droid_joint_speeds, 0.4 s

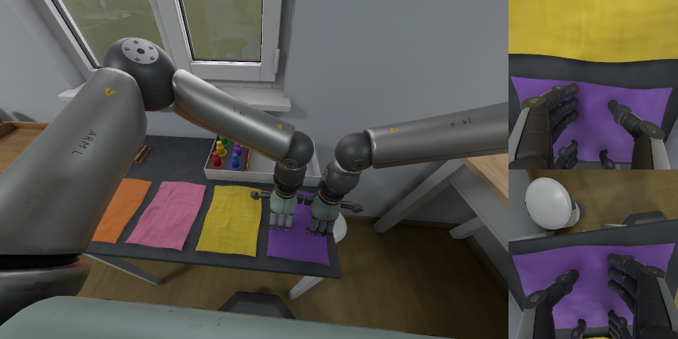R joints 115 35 -127 128 -61 4 0, 410 -172 23, 0 0 -100, -100 5 0, 43, tips 0 -31 145, 23 29 147, 0 30 147, -23 29 147. L joints 109 -1 -116 104 -60 13 11, 417 -55 23, -1 0 -100, 100 -6 -1, 43, tips 0 31 145, 23 -30 147, 0 -30 146, -23 -30 147. Torso joints 605. Base. Head 5 48. Camera 133 5 570, 66 6 -75, 9 -100 0

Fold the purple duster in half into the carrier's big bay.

[-0.02, 0.00, -0.01, -0.01, 0.01, -0.02, -0.01, 0.65, 0.000, 0.000, 0.000, 0.000, 0.000, 0.000, 0.000, 0.000, 0.000, 0.000, 0.000, 0.000, -0.02, 0.00, -0.01, -0.01, 0.01, -0.01, -0.01, 0.65, 0.000, 0.000, 0.000, 0.000, 0.000, 0.000, 0.000, 0.000, 0.000, 0.000, 0.000, 0.000, 0.000, 0.000, 0.000, 0.000, 0.00, 0.00]
